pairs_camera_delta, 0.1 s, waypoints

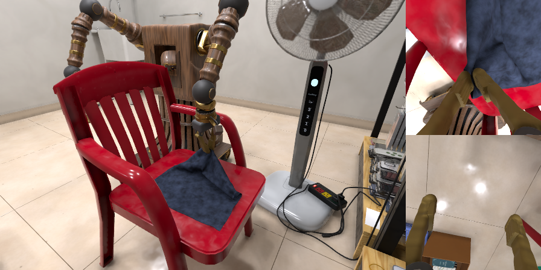R -577 -83 1066, 0 91 42, 83 23 -50, 100. L 20 47 776, 8 85 52, -76 39 -52, 2. Camera 826, 0 -91 -42

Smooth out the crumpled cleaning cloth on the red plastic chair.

R: position x=+0 y=+0 z=+0 rotation rx=-0.1 ry=+0.0 rz=+0.0 | L: position x=+3 y=-22 z=+14 rotation rx=+3.0 ry=-10.5 rz=-9.1 grip=-2
